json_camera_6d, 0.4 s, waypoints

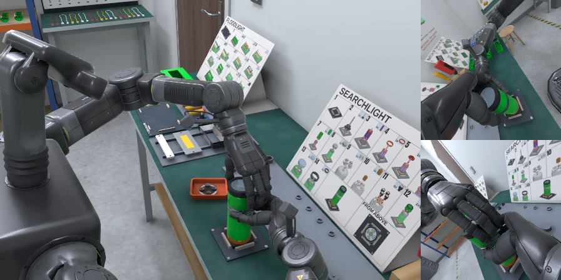R 74 154 929, -80 -7 60, 56 -45 70, 51, tips 16 14 124, 20 81 125, 5 80 125, -12 78 121, -28 76 109. L 69 121 913, 1 85 53, -50 -45 74, 75, tips 15 -1 125, 21 -92 126, 4 -92 125, -13 -92 122, -27 -90 109. Base. Camera 1533, 0 -85 -53
{"right": {"position": [0.074, 0.154, 0.929], "rotation": [-0.220, -0.890, -0.399, 0.558, -0.450, 0.697], "gripper": 0.051, "thumb": [0.016, 0.014, 0.124], "index": [0.020, 0.081, 0.125], "middle": [0.005, 0.080, 0.125], "ring": [-0.012, 0.078, 0.121], "little": [-0.028, 0.076, 0.109]}, "left": {"position": [0.069, 0.121, 0.913], "rotation": [-0.866, 0.268, -0.422, -0.500, -0.452, 0.739], "gripper": 0.075, "thumb": [0.015, -0.001, 0.125], "index": [0.021, -0.092, 0.126], "middle": [0.004, -0.092, 0.125], "ring": [-0.013, -0.092, 0.122], "little": [-0.027, -0.090, 0.109]}, "base": [0.000, 0.000, 0.000]}

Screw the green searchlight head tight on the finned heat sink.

{"right": {"position": [0.075, 0.155, 0.930], "rotation": [-0.221, -0.896, -0.385, 0.559, -0.440, 0.703], "gripper": 0.058, "thumb": [0.016, 0.011, 0.125], "index": [0.020, 0.084, 0.125], "middle": [0.006, 0.084, 0.126], "ring": [-0.012, 0.082, 0.122], "little": [-0.028, 0.081, 0.109]}, "left": {"position": [0.070, 0.120, 0.914], "rotation": [-0.866, 0.268, -0.422, -0.500, -0.452, 0.739], "gripper": 0.075, "thumb": [0.015, -0.001, 0.125], "index": [0.021, -0.091, 0.125], "middle": [0.004, -0.092, 0.125], "ring": [-0.013, -0.093, 0.122], "little": [-0.028, -0.094, 0.107]}, "base": [0.000, 0.000, 0.000]}
